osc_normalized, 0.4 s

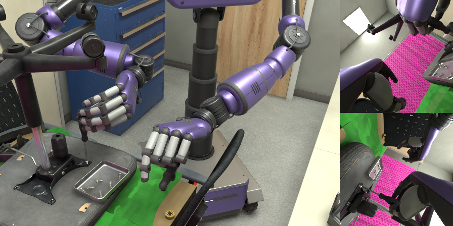R 537 -648 915, 19 -96 -21, 98 18 6, 26, tips 27 55 218, 37 107 219, 7 108 219, -21 102 213, -48 106 191. L 811 -475 846, 55 -51 -66, -27 64 -72, 45, tips 27 -33 218, 27 -132 220, 11 -76 130, -17 -70 116, -37 -68 104. Camera 1647 -705 1605, -81 26 -52, 29 96 2

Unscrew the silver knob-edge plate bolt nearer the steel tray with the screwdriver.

[-0.012, -0.004, 0.006, 0.000, 0.000, 0.000, 0.87, 0.000, 0.000, 0.000, 0.000, 0.000, 0.000, 0.000, 0.000, 0.000, 0.000, 0.000, 0.000, 0.000, 0.000, 0.000, 0.000, 0.000, 0.000, 0.000, 0.000, 0.000, 0.47, 0.000, 0.000, 0.000, 0.000, 0.000, 0.000, 0.000, 0.000, 0.000, 0.000, 0.000, 0.000, 0.000, 0.000, 0.000]
